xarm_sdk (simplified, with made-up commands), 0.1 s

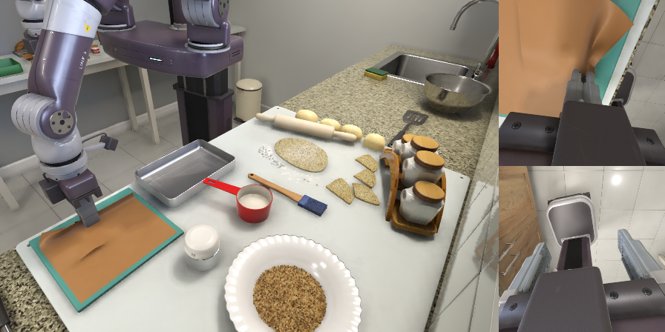R 324 -133 152, 0 0 -100, 0 -100 0, 94. L 558 244 21, 0 0 -100, -19 -98 0, 5. Base. Camera 749 699 458, -71 -37 -60, -49 87 4
right.set_servo_cartesian([323.6, -132.8, 152.3, -180.0, 0.1, 0.0])
right.set_gripper_position(850)
left.set_servo_cartesian([557.6, 243.6, 20.9, -179.9, -0.3, -10.7])
left.set_gripper_position(41)
base.move(0.0, 0.0, 0.0)

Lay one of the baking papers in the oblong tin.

right.set_servo_cartesian([324.0, -132.4, 152.4, -180.0, 0.1, 0.0])
left.set_servo_cartesian([555.6, 243.1, 16.0, -180.1, -0.1, -10.7])
left.set_gripper_position(61)
